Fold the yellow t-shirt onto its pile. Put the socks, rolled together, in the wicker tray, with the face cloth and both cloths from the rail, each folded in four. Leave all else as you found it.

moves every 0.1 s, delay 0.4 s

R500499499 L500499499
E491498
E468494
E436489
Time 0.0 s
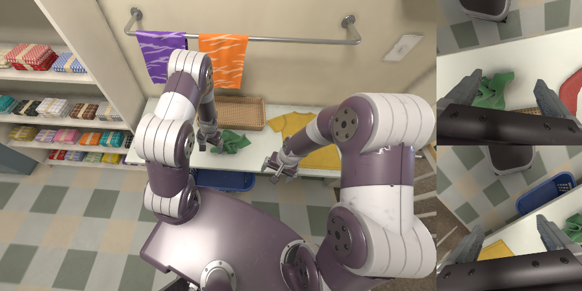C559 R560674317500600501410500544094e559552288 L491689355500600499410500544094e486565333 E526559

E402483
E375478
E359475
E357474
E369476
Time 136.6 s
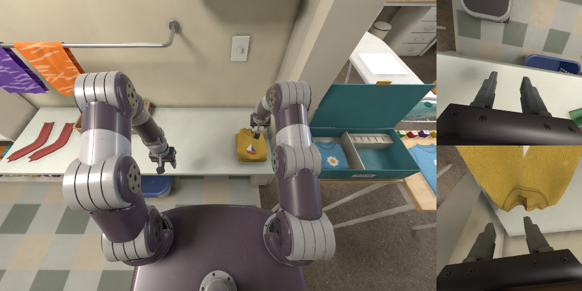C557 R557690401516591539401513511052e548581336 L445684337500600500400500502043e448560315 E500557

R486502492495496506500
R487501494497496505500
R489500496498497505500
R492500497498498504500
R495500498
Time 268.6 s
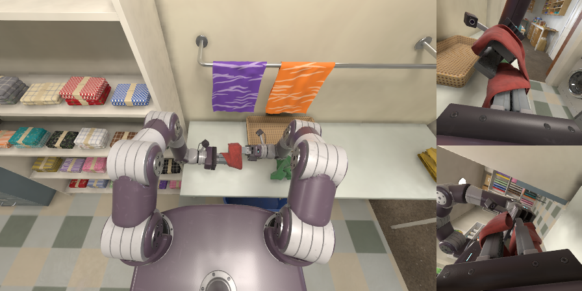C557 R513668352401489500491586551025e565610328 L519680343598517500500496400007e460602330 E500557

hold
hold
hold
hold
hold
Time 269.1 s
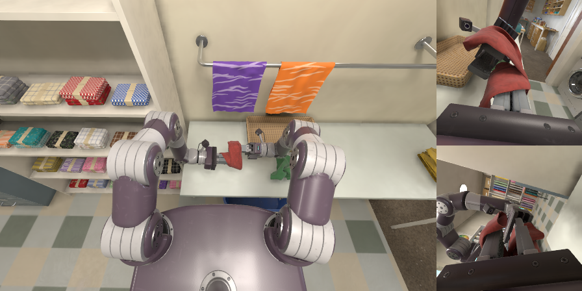C557 R513669354401490500491590544025e565611329 L519680343598517500500496400007e460602330 E500557

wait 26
R499504502498500500500 Le499501496
R498510505495500500497
R498512506494500499500
R498510508494500499497
R498510508494499499500
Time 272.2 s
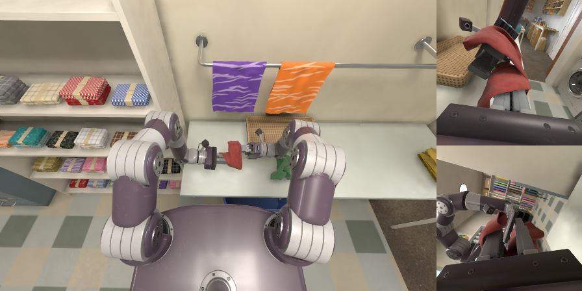C557 R513669354401490501491590544025e565611328 L519680343598517500500496400007e460602330 E500557

R499510509494499499500
R500509511495500498500
R500508513497501498500
R500508516498501498500
R500508518498500498500
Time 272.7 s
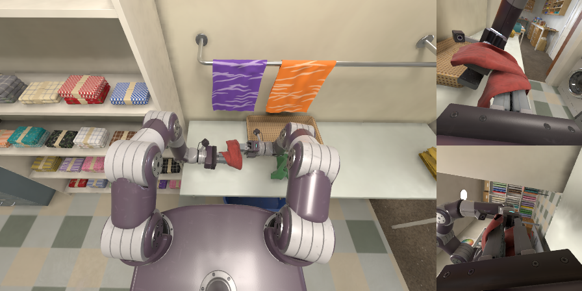C557 R513674359400490500491594533020e564616330 L519678343598517500500496400007e460601329 E500557

R500507518497500498500
R500506516497501498500
R501504512498501498500
R502502507498501497507
R506501503499501495500
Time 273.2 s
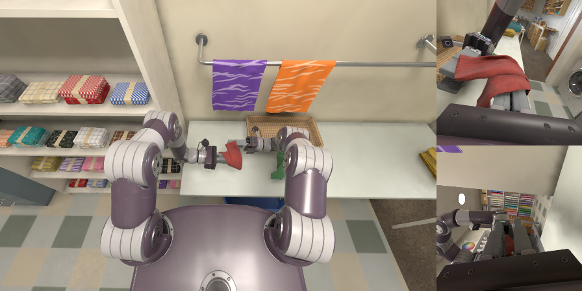C557 R513678367400493500494596527020e564623332 L519678343598517500500496400007e460601329 E500557

R512499501500500493506
R520497499500500492500
R528496498500500492507
R534494498500500492500
R535493499500500492500
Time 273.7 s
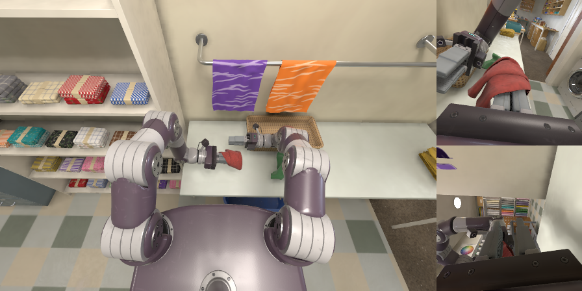C557 R515680372400499501500597524033e564625332 L519678343598517499500496400007e460601329 E500557

R523494499
hold
hold
hold
hold
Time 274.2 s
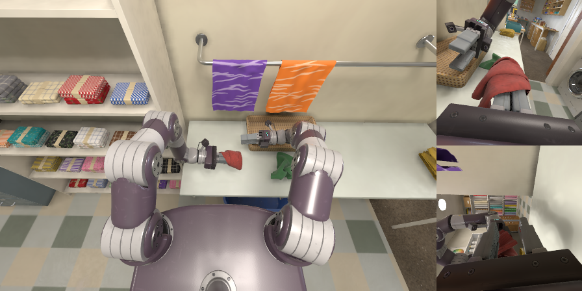C557 R531678372401513502513596524040e573617331 L519678343598517499500496400007e460601329 E500557

hold
hold
hold
hold
hold
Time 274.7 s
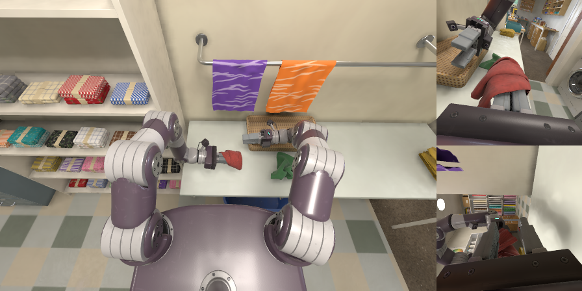C557 R531678372401514501513596524040e574616330 L519678343598517499500496400007e460601329 E500557

hold
hold
hold
hold
hold
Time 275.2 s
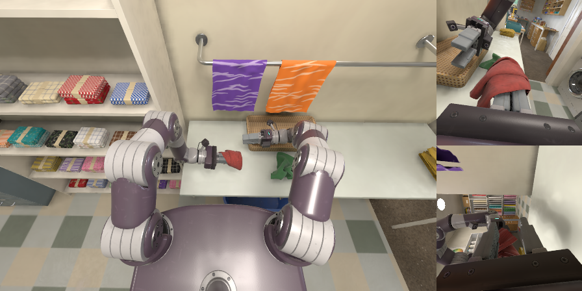C557 R531678372401513501513596524040e574616331 L519678343598517499500496400007e460601329 E500557

hold
R501499500497506497503
R503498502494512494505
R504498501492514493500
R504498501492515493500
R504498501492515493500
R504497501492515493505
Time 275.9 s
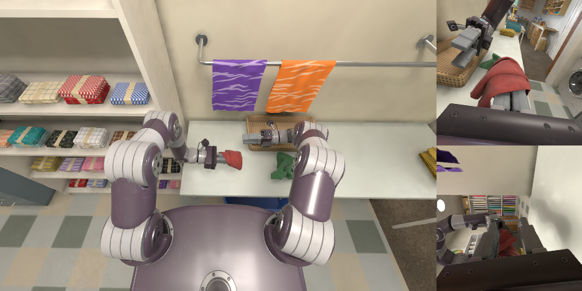C557 R531678372401515504515596522043e574614330 L519678343598517499500496400007e460601329 E500557

R504497501492514493500
R504497500492514493503
R504496499492515493500
R504496499492515493500
R504496499492514494500
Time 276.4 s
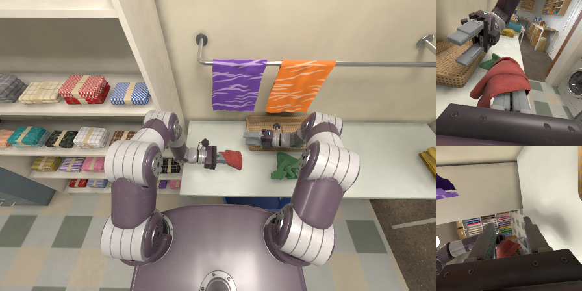C557 R534677374408529527530595501050e575600326 L519678343598517499500496400007e460601329 E500557

R504496499491514494505
R504496499491515493500
R505495499492515493500
R504495498492514493500
R504495498492515493507
